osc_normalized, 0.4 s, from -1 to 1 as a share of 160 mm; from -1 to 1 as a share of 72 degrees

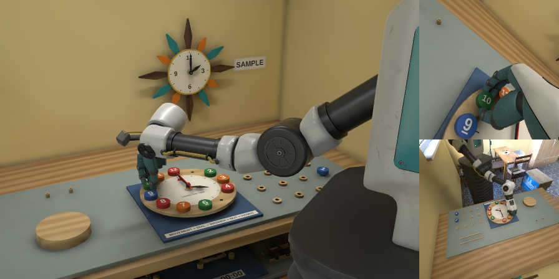R 662 -201 58, -1 0 -100, 88 -48 -1, 27, tips 15 27 124, 24 69 125, 6 68 125, -10 43 56, -22 42 51. Base. Camera -48 577 590, 52 -77 -37, -83 -56 0

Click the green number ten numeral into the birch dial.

[0.000, 0.000, 0.000, 0.000, 0.000, 0.000, 0.46, -0.003, -0.062, 0.015, 0.005, 0.040, 0.007, 0.000, 0.035, 0.008, 0.000, 0.000, 0.000, 0.000, 0.000, 0.000, 0.000, 0.000, 0.000]
